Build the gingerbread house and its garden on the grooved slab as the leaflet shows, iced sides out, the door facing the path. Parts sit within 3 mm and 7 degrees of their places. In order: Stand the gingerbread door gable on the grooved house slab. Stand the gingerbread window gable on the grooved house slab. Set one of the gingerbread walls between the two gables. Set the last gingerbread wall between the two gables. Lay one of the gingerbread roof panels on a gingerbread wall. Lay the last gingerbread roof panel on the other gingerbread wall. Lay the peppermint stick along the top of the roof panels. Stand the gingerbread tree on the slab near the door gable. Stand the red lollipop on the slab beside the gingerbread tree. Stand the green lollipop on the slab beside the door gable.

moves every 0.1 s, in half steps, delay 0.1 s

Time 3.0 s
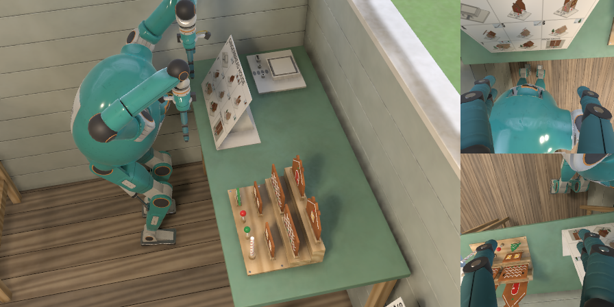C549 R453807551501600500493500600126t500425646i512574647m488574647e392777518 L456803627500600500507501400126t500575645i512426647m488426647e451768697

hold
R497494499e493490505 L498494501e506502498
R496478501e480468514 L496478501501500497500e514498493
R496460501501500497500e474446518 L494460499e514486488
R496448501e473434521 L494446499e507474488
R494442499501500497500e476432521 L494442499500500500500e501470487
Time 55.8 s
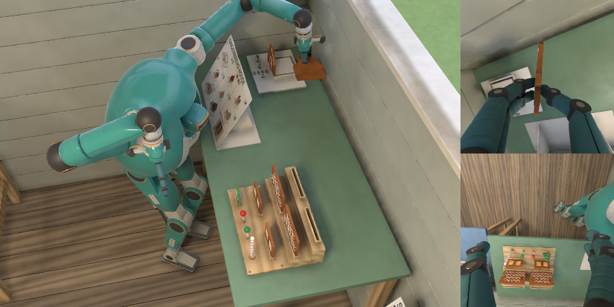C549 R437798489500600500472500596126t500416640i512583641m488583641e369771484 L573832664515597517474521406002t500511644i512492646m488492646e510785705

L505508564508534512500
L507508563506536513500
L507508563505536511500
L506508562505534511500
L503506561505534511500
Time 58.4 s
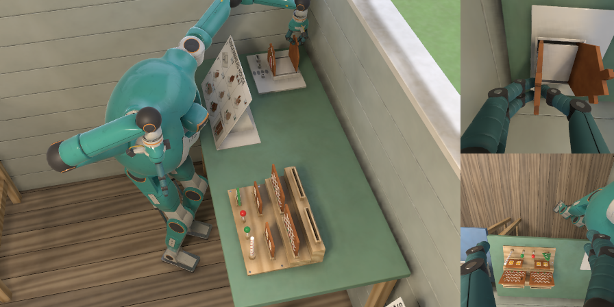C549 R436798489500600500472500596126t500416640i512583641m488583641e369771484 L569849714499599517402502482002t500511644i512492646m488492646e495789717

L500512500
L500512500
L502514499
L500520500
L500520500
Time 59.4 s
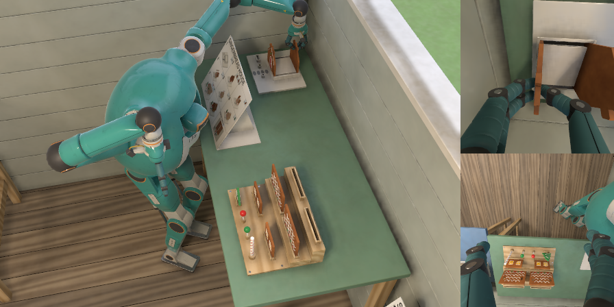C549 R436798489500600500472500596126t500416640i512583641m488583641e369771484 L569856714501599517402504483002t500511644i512492646m488492646e495790718

L500500500t500484492i500515493m500514494
Lt500494498i500505498m500505498
Lt500501500i500499500m500499500
L499496498t500502500i500498500m500498500
L499482496t500503500i500497500m500497500
L499466496t500504500i500496500m500496500
L498456494t500511500i500489500m500489500
L499452488500498500500t500508500
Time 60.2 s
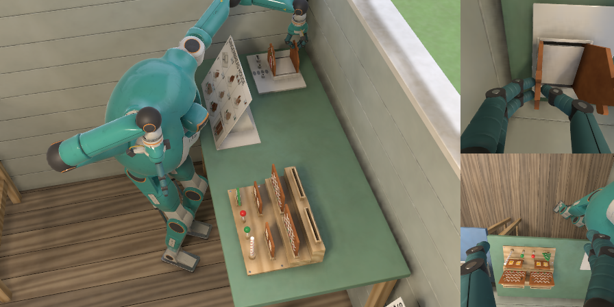C549 R436798489500600500472500596126t500416640i512583641m488583641e369771484 L569851714501599517402504483011t500516645i512488647m488488646e495789718

L503450476499494498500i500492500
L507450461495488496500t500501501
L513466440494478495500e519492485
L516486421491468494500m500499500e524494481
L517500411488464493500
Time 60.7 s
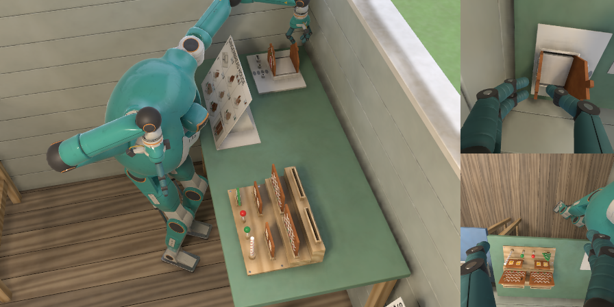C549 R436798489500600500472500596126t500416640i512583641m488583641e369772484 L571840702503599514405507470027t500523646i512479647m488479646e498787715

L516506409488464493500
L514506408489466495500
L512506407489466495500
L509506407489464495500
L506506406489464498500
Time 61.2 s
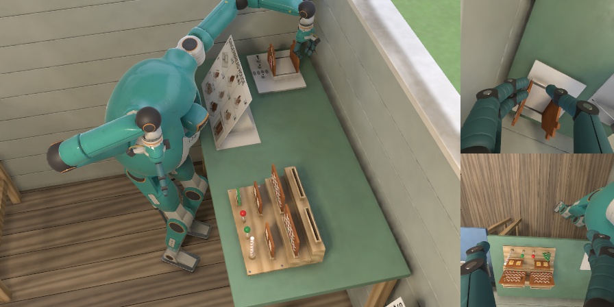C549 R436798489500600500472500596126t500416640i512583641m488583641e369772484 L574841677505600505421507440027t500523646i512478647m488478646e507788709

L505504405489464498500
L502502404489464498500
L498500405490464500500e530494465
L496500406488464501500
L493498405488464501500
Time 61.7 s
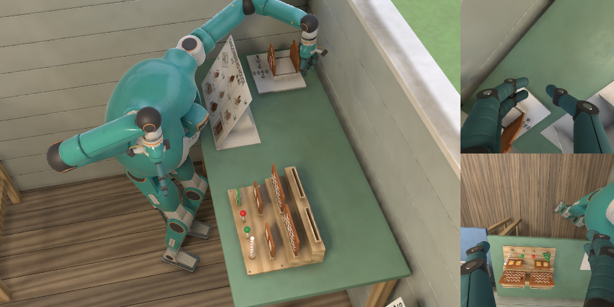C549 R436798489500600499472501596126t500416640i512583641m488583641e369771484 L575842650506600498446501416027t500523646i512478647m488478646e515788699

L490502405491464501500
L489498403491464501500
L488498404491464504500
L484498406491462504500
L483498408491462504500
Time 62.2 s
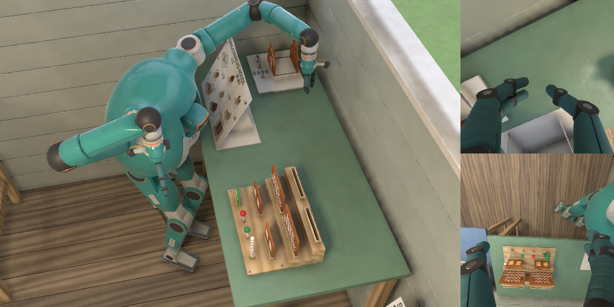C549 R436798488500600500472500596126t500416640i512583641m488583641e369771484 L572842624506599491478493403027t500523646i512478647m488478646e523789687

L481498409492464506500e523492448
L480498407492464506500
L477496409492464506500
L475496410493464505500
L475498413495464506500
